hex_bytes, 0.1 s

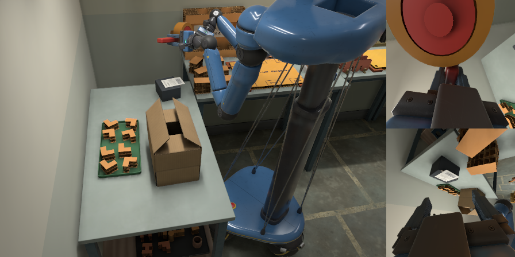R 43 840 1621, -48 63 -61, 88 32 -36, 94. L -90 707 1465, -82 20 54, -1 93 -36, 26. Base. Camera 1048, 2 66 75, 100 -3 0

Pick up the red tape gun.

7C981C7EF80878C8B100080B7897BB8567EF8E3FFF800800800
